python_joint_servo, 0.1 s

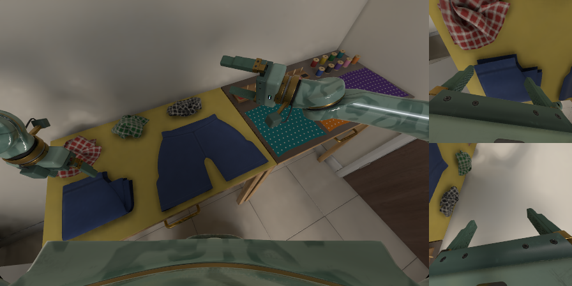R joints 80 54 -86 121 -9 -4 -28, 508 -42 1052, 45 89 -8, -32 25 91, 110. L joints 0 99 -18 126 101 -74 58, 334 423 855, 0 1 -100, 0 -100 -1, 110. Torso joints 286. Base. Head 0 58. Camera 156 0 1306, 53 0 -85, 0 -100 0
right.servo_j([1.400, 0.950, -1.500, 2.108, -0.159, -0.070, -0.487])
right.gripper.move(0.110)
left.servo_j([0.008, 1.730, -0.317, 2.193, 1.766, -1.288, 1.010])
left.gripper.move(0.110)
torso.move(0.286)
base.move(0.000, 0.000, 0.000)
head.move(-0.001, 1.011)

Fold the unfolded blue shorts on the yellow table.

right.servo_j([1.460, 0.856, -1.546, 2.098, 0.219, -0.330, -0.166])
left.servo_j([0.009, 1.731, -0.319, 2.193, 1.767, -1.285, 1.009])
